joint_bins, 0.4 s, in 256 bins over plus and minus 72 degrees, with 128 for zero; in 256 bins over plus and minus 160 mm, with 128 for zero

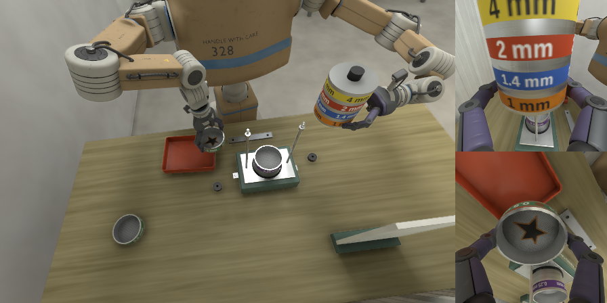R joints 107 24 -111 137 -68 -7 73, 282 -172 127, 9 7 -99, -59 81 1, 91, tips 0 -55 146, 0 53 147. L joints 65 50 -54 82 -46 58 141, 443 156 350, -5 -100 0, -100 5 0, 91, tips 0 56 146, 0 -52 147. Torso joints 466. Base. Camera 720 -190 774, -49 8 -87, 27 96 -6

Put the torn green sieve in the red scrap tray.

119 157 117 135 128 112 114 154 128 128 128 128 128 128 128 128 128 128 128 128 128 154 128 128 128 128 128 128 128 128 128 128
